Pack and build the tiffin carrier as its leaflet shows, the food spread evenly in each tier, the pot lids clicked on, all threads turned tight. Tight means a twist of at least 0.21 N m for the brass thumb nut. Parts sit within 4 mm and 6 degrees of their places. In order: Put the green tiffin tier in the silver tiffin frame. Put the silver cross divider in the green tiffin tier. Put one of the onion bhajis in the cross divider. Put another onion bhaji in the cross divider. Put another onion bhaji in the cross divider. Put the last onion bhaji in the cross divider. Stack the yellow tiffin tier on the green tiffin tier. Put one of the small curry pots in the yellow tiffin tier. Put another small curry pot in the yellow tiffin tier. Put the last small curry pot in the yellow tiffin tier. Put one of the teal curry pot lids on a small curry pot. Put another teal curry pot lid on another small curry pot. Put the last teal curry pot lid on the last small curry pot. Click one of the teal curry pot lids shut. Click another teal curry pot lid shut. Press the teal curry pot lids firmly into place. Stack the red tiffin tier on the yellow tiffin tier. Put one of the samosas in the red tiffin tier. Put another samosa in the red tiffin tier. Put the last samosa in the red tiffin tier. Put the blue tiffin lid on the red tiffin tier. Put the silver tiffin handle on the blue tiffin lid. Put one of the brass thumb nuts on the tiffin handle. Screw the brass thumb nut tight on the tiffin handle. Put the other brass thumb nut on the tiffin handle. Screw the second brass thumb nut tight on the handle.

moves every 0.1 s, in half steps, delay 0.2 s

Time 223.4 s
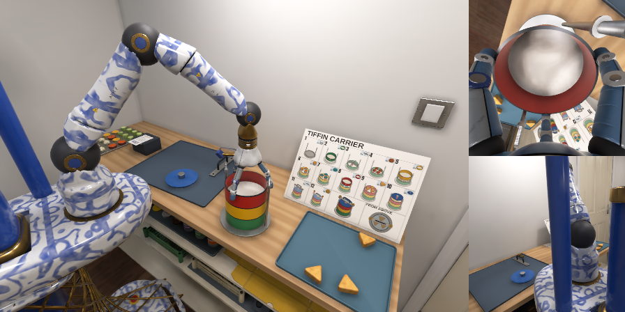C530 R510627414500600499555500583142t500413645i573539646m427539646e443517409

Rt500498498i503504498m497503498
Rt500500499
Rt500501500i500502499m499502499
Rt500501501i500501500
Rt500501501
Ri500501500
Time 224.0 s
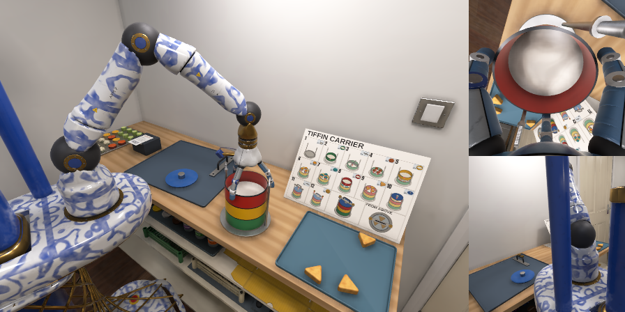C530 R509627414500600499555500583142t500413643i575542644m425542644e443517409

R500488500
R500476500
R499460498
R500454500
R500466500
